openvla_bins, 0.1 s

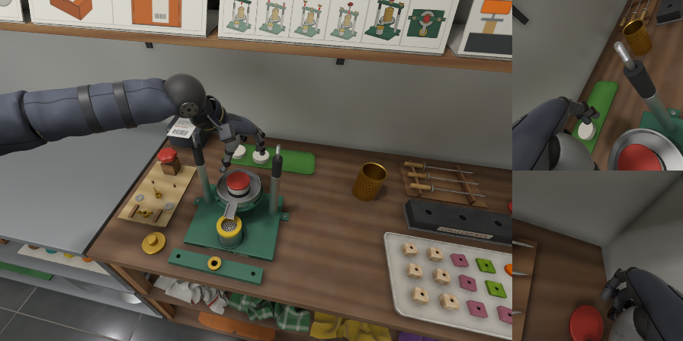R 725 86 656, 0 69 73, 67 -54 51, 36, tips 15 12 112, 15 82 112, 6 43 74, -10 40 66, -22 39 60. L -33 -29 596, -1 69 72, -79 44 -43, 95, tips 15 9 124, 24 -102 125, 6 -102 125, -10 -40 66, -21 -39 59. Base. Camera 571, 0 -69 -73

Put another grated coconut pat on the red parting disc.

128 128 128 128 128 128 95 128 128 128 128 128 128 128 128 128 128 128 128 128 128 128 126 121 140 128 128 128 232 128 128 128 128 128 128 128 128 128 128 128 128 128 128 128 128 128 128
